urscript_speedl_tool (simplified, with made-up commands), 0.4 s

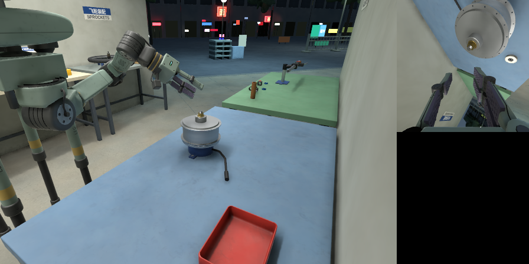R -15 191 768, 79 58 18, -54 54 64, 46. Base. Camera 1234, 0 43 90, 100 0 0

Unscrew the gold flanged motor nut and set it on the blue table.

speedl(in_tool([0.000, 0.000, 0.000, 0.00, 0.00, 0.00]), a=5)
rq_move(158)
set_base([0.026, -0.135, 0.118])
